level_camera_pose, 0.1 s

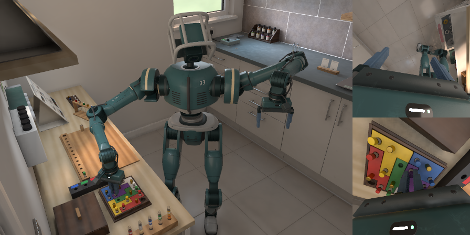R -330 956 963, 0 100 0, -95 0 31, 12. L 383 658 1021, 0 100 0, -99 0 14, 110. Base. Camera 1013, -2 51 86, 100 4 0
R417739491500600500405500531012 L596665505500600500401500514110 B500500500

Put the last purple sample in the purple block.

R417740491500600500405500531008
